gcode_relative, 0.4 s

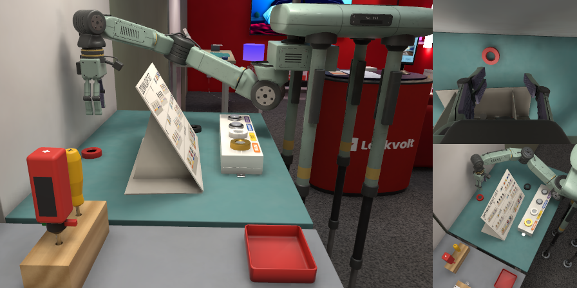R 777 191 143, -1 0 -100, 3 -100 0, 75. Base. Camera 424 1253 413, -1 -94 -34, -100 0 3

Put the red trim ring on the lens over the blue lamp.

G91 G1 X3.1 Y33.1 Z-1.9 A-0.1 B-0.1 C-1.5 S75.2
